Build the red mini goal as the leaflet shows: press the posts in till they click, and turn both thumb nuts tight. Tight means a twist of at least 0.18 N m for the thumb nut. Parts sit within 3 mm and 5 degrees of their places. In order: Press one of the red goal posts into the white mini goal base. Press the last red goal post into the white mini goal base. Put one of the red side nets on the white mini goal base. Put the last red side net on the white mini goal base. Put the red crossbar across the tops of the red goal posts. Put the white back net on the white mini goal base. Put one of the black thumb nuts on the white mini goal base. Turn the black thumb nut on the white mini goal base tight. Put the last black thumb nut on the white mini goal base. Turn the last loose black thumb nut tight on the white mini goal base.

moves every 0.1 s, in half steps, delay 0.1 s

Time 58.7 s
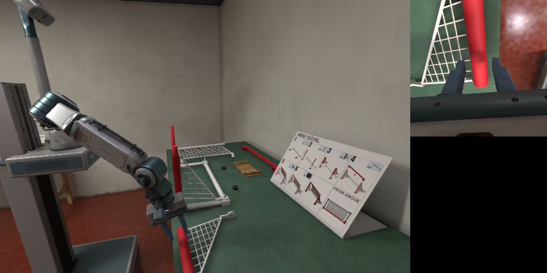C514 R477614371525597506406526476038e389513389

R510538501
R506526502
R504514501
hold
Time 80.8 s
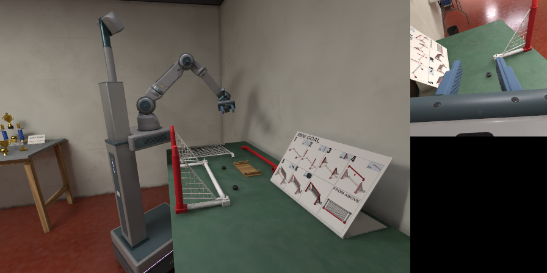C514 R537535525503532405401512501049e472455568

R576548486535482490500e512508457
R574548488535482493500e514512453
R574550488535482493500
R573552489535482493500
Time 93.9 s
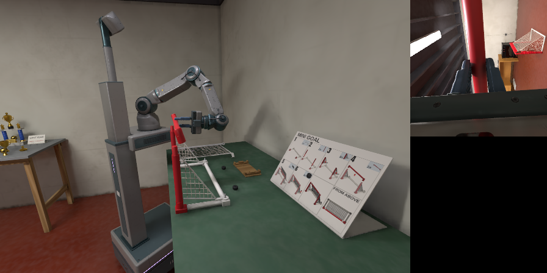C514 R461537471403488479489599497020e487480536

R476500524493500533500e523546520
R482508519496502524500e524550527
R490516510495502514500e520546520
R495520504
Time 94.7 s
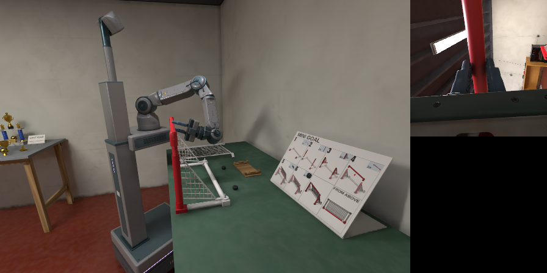C514 R457542476408466481467594492020e493493541

R500512500
R500506500
hold
hold
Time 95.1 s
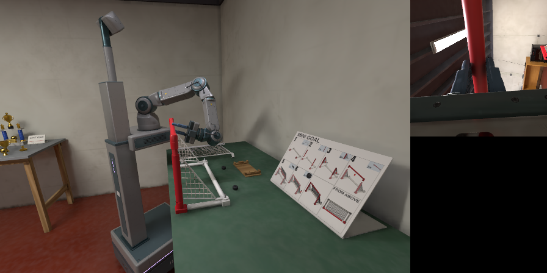C514 R457544476408465481466594492020e494496541

R500512500
R500524500
R500530500
R500526500
R500516500
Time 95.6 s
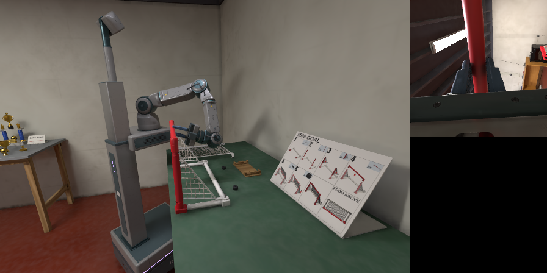C514 R457548476408465481466594493020e495499540

hold
hold
R500504500500500497514
R503502500500500497512
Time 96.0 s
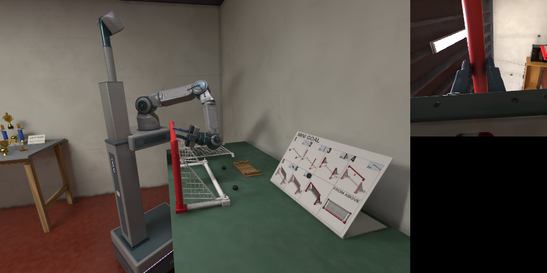C514 R457549476408465481466594492020e495500540

R515506503
R528508506
R541510511e507524515
R549510510e509530524
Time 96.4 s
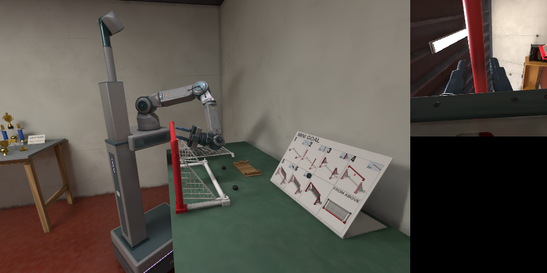C514 R461551477408466481467594492032e495501540

R546506510e509532521
R533504507e506524521
R518502504e504516515
hold
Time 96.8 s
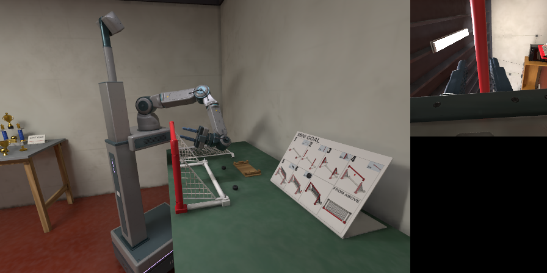C514 R469552478408466481467594492032e497507544

hold
hold
hold
hold
R500496510501496494540
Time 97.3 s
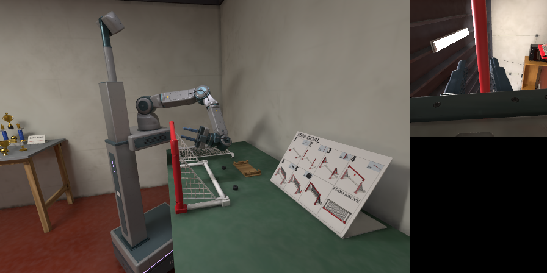C514 R469552478408466481467594492032e497508545

R501494524503490490540
R505496545505484483534
R506500556507478477500
R507502563509476473500
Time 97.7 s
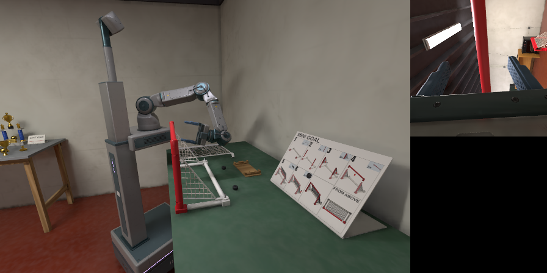C514 R470551484407474472476597492085e497502551

R506504566511476471500
R507508568512476473500
R510510568515474473500
R509510569515474473500
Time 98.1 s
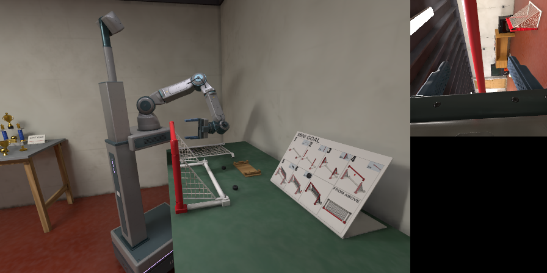C514 R472552498411495455496600497085e492487567

R509510569515476473500
R510510568516476475500
R513512569518476478500
R511512570518476478500e447438534
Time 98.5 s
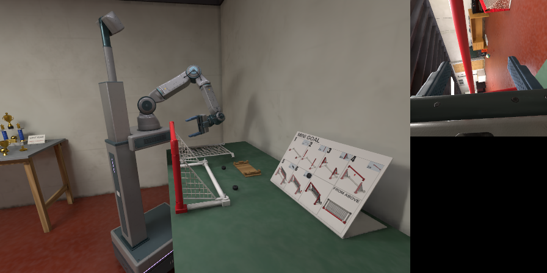C514 R474555512422517440514599510085e483473579

R511512570520476477500
R511510570521474478500
R513512571522474480500
R512512574524476481500
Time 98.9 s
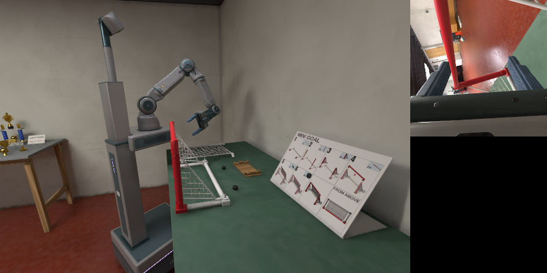C514 R476557527438537431525593527085e472461586

R513512571524476481500
R513512571523476484500
R512514574525476486500
R514514576526476485500
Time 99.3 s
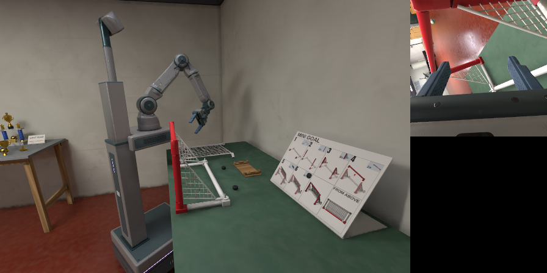C514 R479559540454553429530585544085e461452589

R514512576527474486500
R512512574527474489500
R512512577527474489500
R512512577528476491500
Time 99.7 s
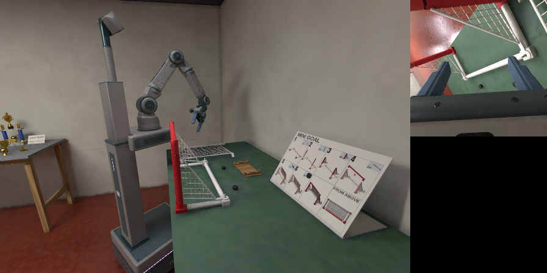C514 R482562558475571435526570566085e452446590

R512512577529476492500
R512514577529476492500
R510514578529474495500
R509512579529474495500
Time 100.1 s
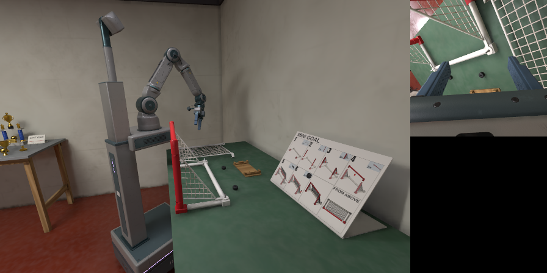C514 R485565574490585448517553583085e446442589

R510512578530476497500
R509514579532476498500
R509514579530476499500
R509514579528474501500
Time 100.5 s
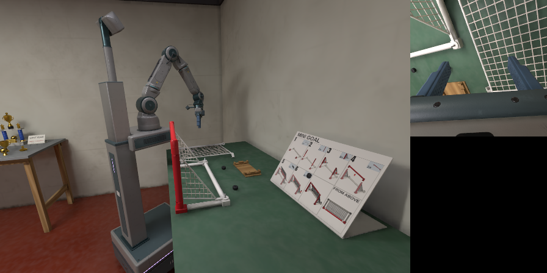C514 R487568591500594466501534594085e443440587

R509514579530474502500e516502485
R508518575528476503500e525506483
R506518566527478505500e527510486
R503516549521484504500
